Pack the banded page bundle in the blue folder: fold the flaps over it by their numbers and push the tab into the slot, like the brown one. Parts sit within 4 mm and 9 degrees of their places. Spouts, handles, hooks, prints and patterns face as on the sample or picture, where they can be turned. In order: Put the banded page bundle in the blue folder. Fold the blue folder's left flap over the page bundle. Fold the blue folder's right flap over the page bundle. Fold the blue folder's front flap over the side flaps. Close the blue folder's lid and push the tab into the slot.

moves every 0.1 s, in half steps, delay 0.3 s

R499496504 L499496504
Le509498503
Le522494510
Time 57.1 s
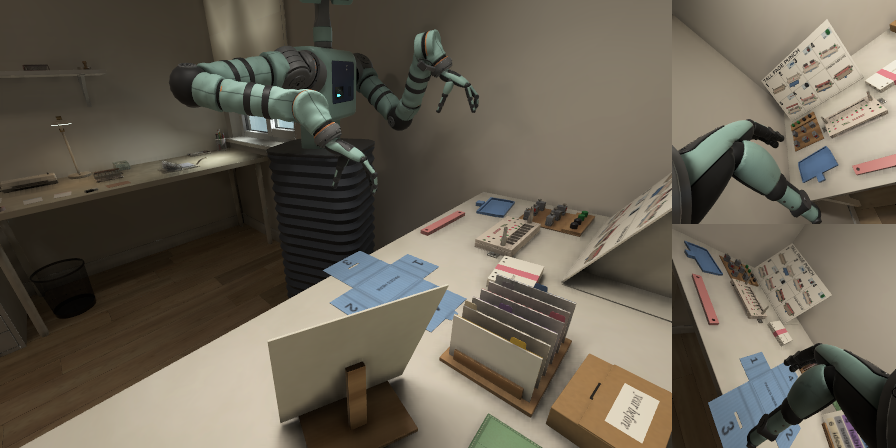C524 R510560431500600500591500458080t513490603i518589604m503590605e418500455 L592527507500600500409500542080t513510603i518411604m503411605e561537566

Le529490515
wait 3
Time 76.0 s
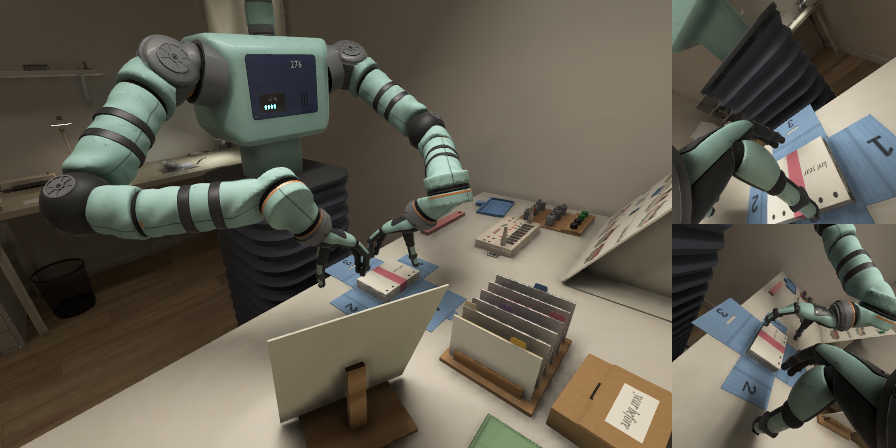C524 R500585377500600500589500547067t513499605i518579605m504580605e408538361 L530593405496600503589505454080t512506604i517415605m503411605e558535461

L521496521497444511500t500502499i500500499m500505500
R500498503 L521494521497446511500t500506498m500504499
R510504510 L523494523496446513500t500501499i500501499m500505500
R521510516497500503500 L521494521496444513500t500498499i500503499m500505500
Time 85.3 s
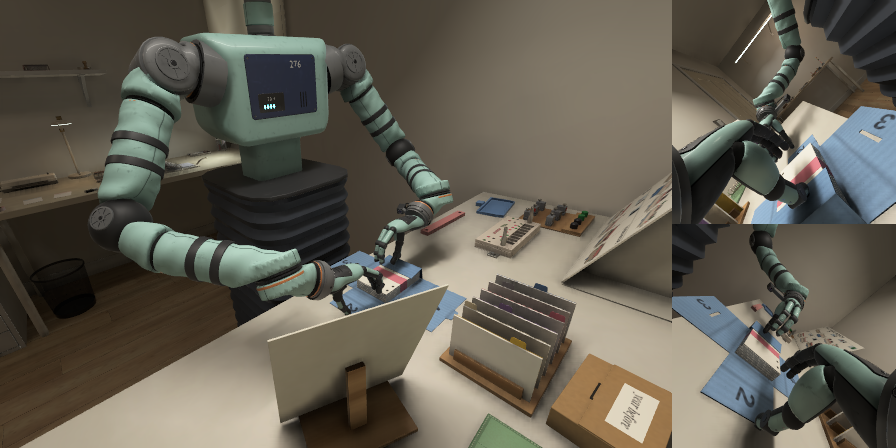C524 R509600379534592520579461547060t513503604i518576606m503576606e409553375 L526595407465587465562550561048t513490604i517430605m503429605e550558505

R508502509
R511498511 Lt498515498
R511496511 Lt498514498
R507490507 Lt498514498
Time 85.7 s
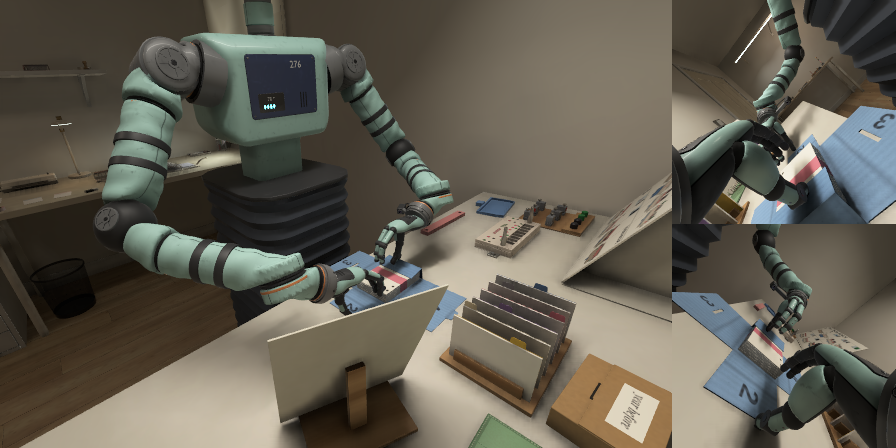C524 R510602379533592520579461548060t513503604i518576606m503576606e411553375 L526595407465587465562550561048t513490603i517430605m503429605e550558505

R506482506
R504474507
R507472510t500504501
R510472513t501504501
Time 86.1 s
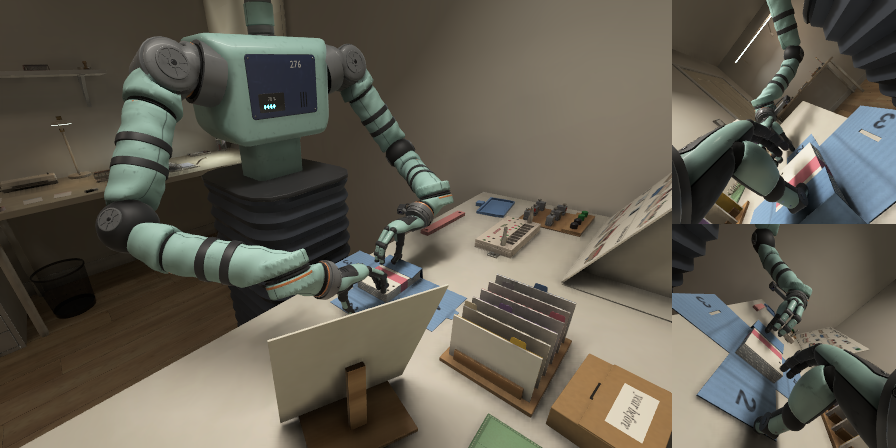C524 R512601380533592520579462548063t512500604i518576606m503576606e412553375 L526596407465587465562550561049t513491602i517430605m503429605e550558505

R514474514t501506501
R515480516t502507501
R515484516t503508501
R514490514t503508501
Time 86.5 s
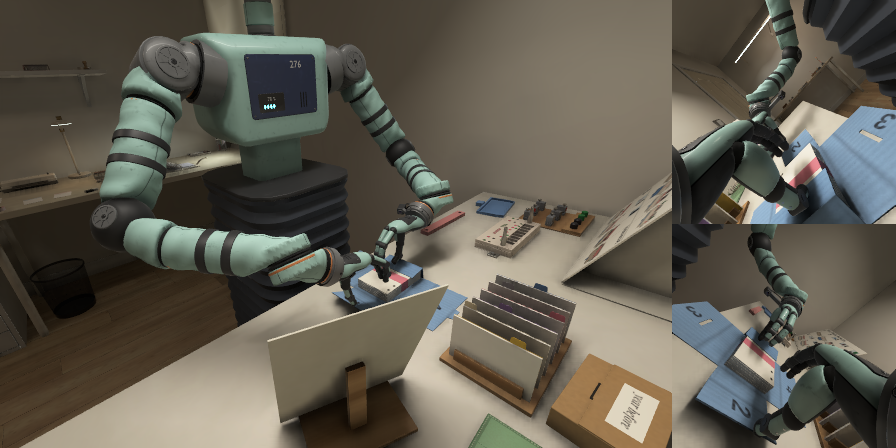C524 R513595382533592520579462548065t511498604i518576606m503576606e412552373 L526595407465587465562550561050t513493602i517430605m503429605e550558506

R506490506t502506500
R492486494t500499500
R479498482501500496500t499497500
R466520472506500492500t499496500
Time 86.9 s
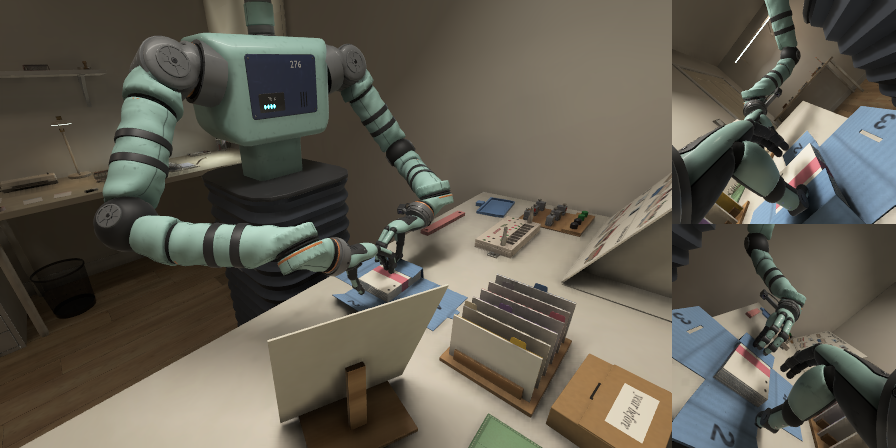C524 R516592385533592520579461548057t514506605i518576606m503576606e414551372 L526595407465587465562550561050t513493602i517430605m503429605e550558506

R468534473507500487500
R477538483510500484500
R490530493509500486500 Lt499511499
R499514499
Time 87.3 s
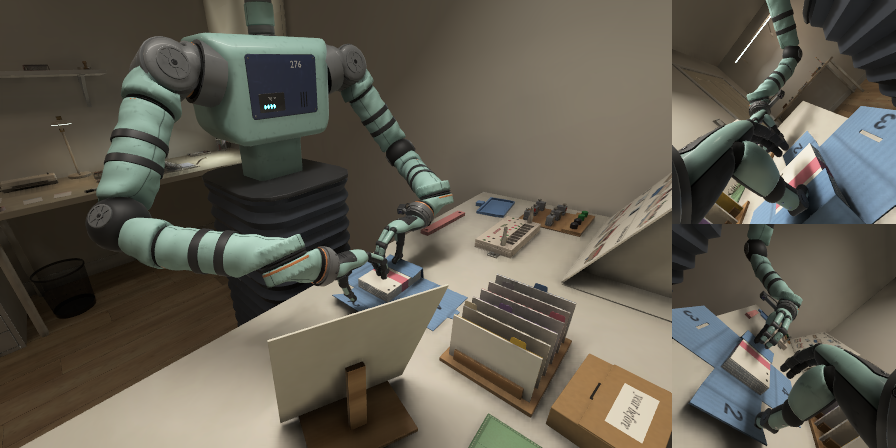C524 R511595380537590522577457547059t513504605i518576606m503576606e410552373 L526595407465587465562550561050t513493602i517430605m503429605e550558506

hold
hold
hold
hold
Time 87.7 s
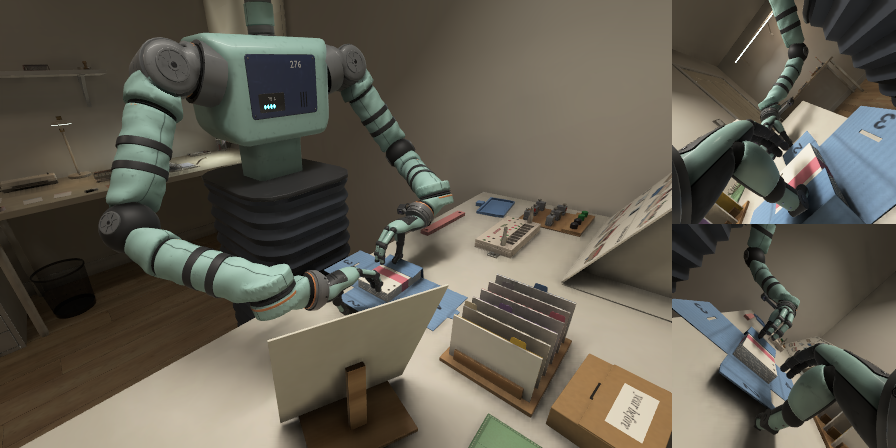C524 R509600378544586527573449545060t513503605i518576606m503576606e409556379 L526596407465587465562550561050t513493601i517430605m503429605e550558506

hold
R516498510500496500500
R530498519500490500500
R535494519499488501500
R538490519497486503500
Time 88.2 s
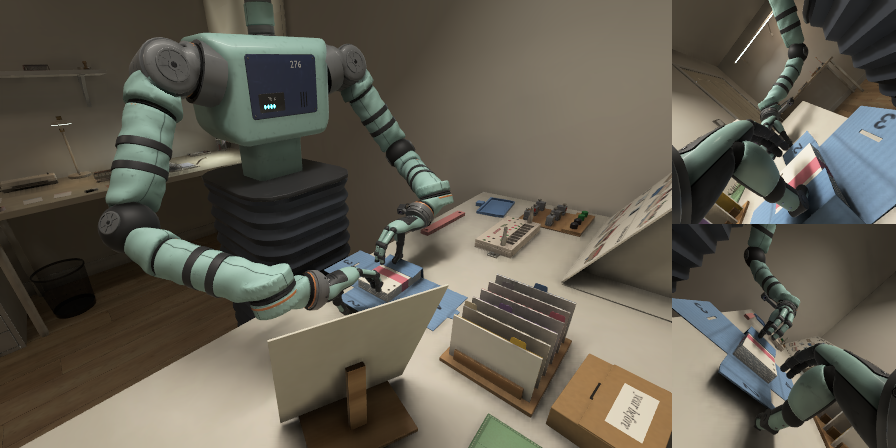C524 R509600378544586526573449545060t513503605i518576606m503576606e409556379 L526596407465587465562550561051t513493601i517430605m503429605e550558506

R535488519497488506500
R531484520496490507500 L500506503
R525478520493494507500t500500499
R523474520493498507500
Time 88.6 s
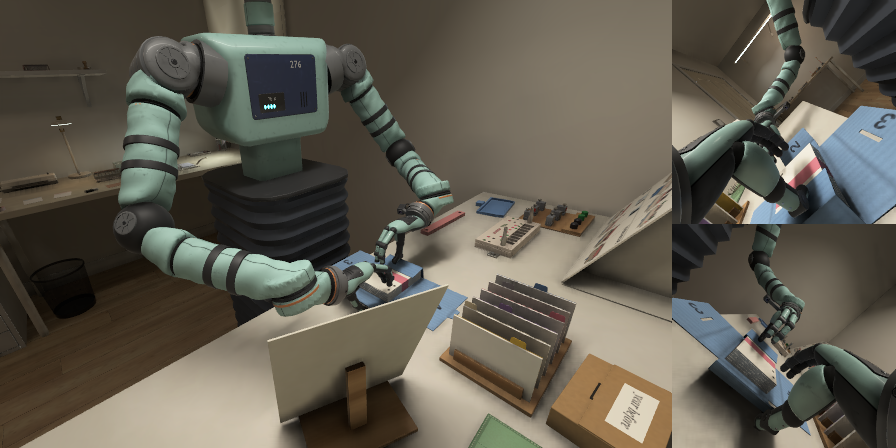C524 R516599382541586530569450551060t513502605i518576606m503576606e418556377 L526596407465587465562550561051t513493601i517430605m503429605e550558505

R523472520494500508500t500503500
R521474521493500510500
R523482523490500513500
R524488524489500514500t500502500
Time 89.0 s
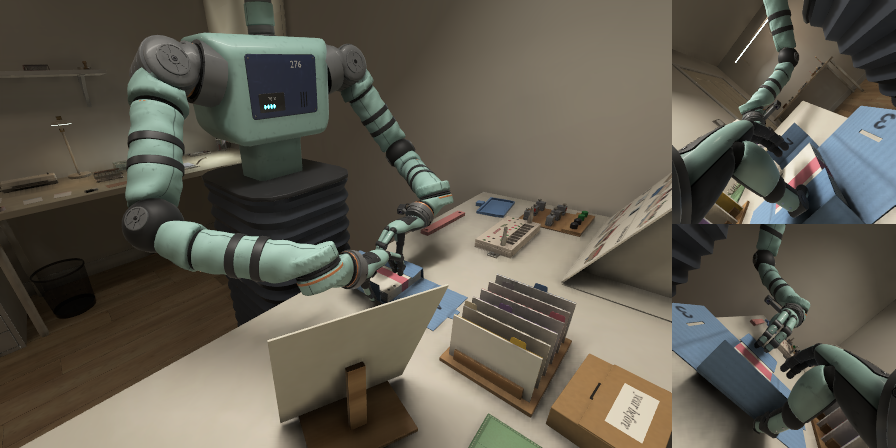C524 R522595386534590528570456557062t513501604i518576606m503576606e424553374 L526596407465587465562550561051t513493601i517430605m503429605e550558506

R525498523487500515500
R524508524484500518500t499500500i500502500m500502500
R521516521482500521500
R520518517482500524500t499498500i500502500m500503500
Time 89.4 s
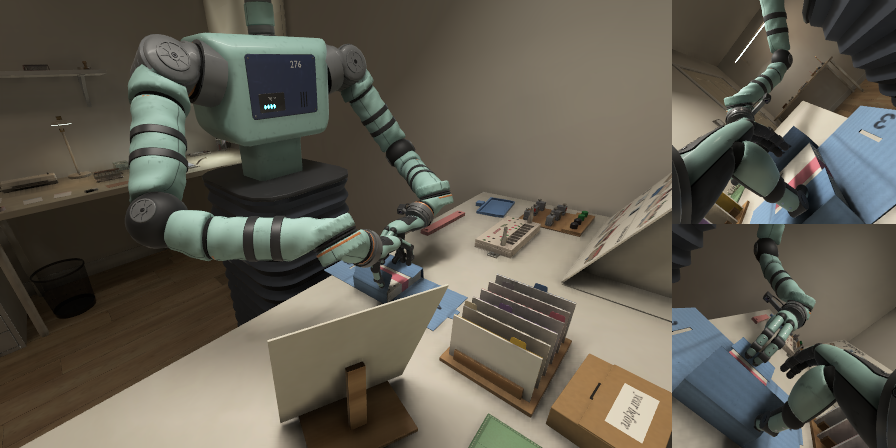C524 R527592390525594521573467559061t513502604i518576606m503576606e429549370 L526596407465587465562550561051t513493601i517430605m503429605e550558506

R516518513482500524500t500497500i500502500m500503500
R510518510482500521500
R504516504487500513500
R500512503494500506500 L500502506
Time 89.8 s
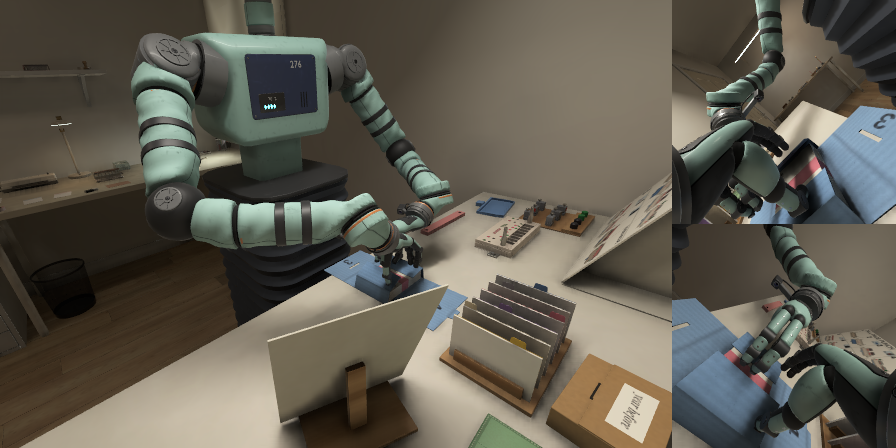C524 R531596394509599508577487562064t512501604i518578606m503577606e440545368 L526596407465587465562550561051t513493601i517430605m503429605e550558506

R497508500497500503500 L494482517503504494500
Ri500501500 L489462531506508489500t500514501
L489470542504520479500t501519499
L488490548502534470500t501513499m500499500
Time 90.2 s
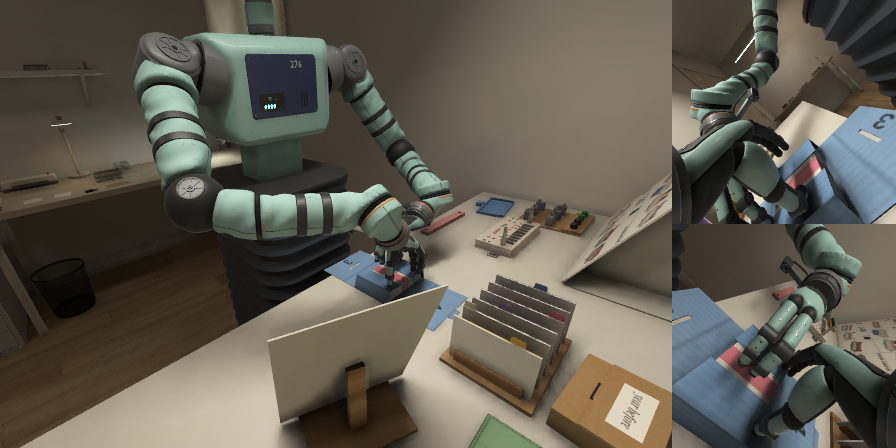C524 R533598395499600499578501563068t512498604i518579606m503580606e446543369 L526596407465587465562550561051t512493601i517430605m503429605e550558506

Rt501500501 L488500551502542467500t501504501i500498500
Rt501501501 L487504552503542466500t501493503m500498500
L487506552503542466500t500489503
Rt501500500 L487506552503542466500t500489502i500498500m500498500
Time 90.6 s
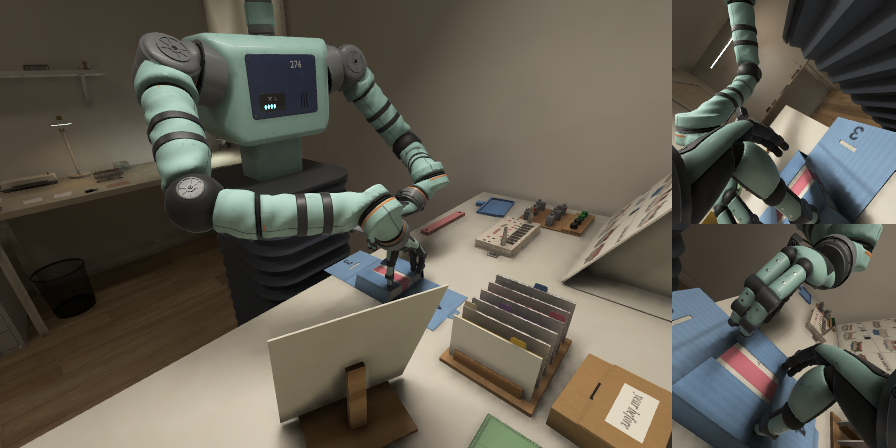C524 R533598395499600499578501563068t512498604i518579606m503580606e446543369 L524591416475593472577537552071t512513601i517430605m503429605e557552510

Ri500500499 L487508547500540463500
Ri500500499 L486510540497538463500t500494500e507494493
Ri500500501 L481514530496536462500t500494500m500499500
R497508500t500501500i500500501m500499500 L479516521493532459500t500498500
